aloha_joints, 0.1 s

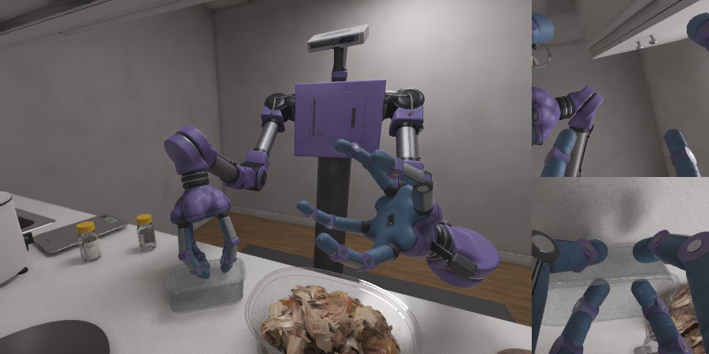R joints 42 6 75 73 -137 -20, 728 -237 51, 17 27 -95, 21 93 30, 41, tips 0 -30 179, 30 0 179, 0 30 178, -30 0 179. L joints 38 -2 58 -85 81 -75, 776 17 264, 31 -81 50, 53 58 61, 159, tips 0 89 179, 89 0 179, 0 -90 179, -90 0 179. Camera 1155 16 380, -93 -28 -25, -29 96 -1
[0.659, -0.042, 1.005, -1.475, 1.406, -1.304, 0.81, 0.000, 0.089, 0.179, 0.089, 0.000, 0.179, 0.000, -0.090, 0.179, -0.090, 0.000, 0.179, 0.741, 0.100, 1.313, 1.272, -2.388, -0.344, 0.21, 0.000, -0.030, 0.179, 0.030, 0.000, 0.179, 0.000, 0.030, 0.178, -0.030, 0.000, 0.179]

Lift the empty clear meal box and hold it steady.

[0.659, -0.042, 1.005, -1.474, 1.407, -1.305, 0.82, 0.000, 0.089, 0.179, 0.089, 0.000, 0.179, 0.000, -0.089, 0.179, -0.089, 0.000, 0.179, 0.797, 0.170, 1.177, 1.412, -2.347, -0.402, 0.21, 0.000, -0.028, 0.179, 0.029, 0.000, 0.179, 0.000, 0.029, 0.178, -0.029, 0.000, 0.179]
